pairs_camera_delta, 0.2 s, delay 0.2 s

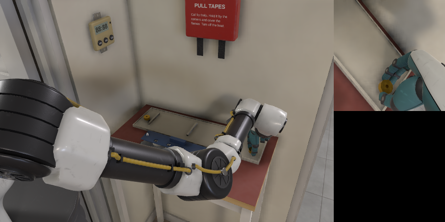R 298 131 928, 6 84 54, 16 -55 82, 20, tips 15 28 124, 24 63 126, 6 63 126, -10 40 59, -21 41 53. Base. Camera 1525, -6 -84 -54

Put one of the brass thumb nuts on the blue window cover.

position x=-41 y=-47 z=-42 rotation rx=-0.7 ry=-8.8 rz=-6.4 grip=-15 thumb thumb_x=+1 thumb_y=+14 thumb_z=-4 index index_x=-1 index_y=-6 index_z=-1 middle middle_x=+0 middle_y=-6 middle_z=-2 ring ring_x=+0 ring_y=+1 ring_z=-2 little little_x=+0 little_y=+1 little_z=-2 | base forward=+0 left=+0 turn_left=+0.0
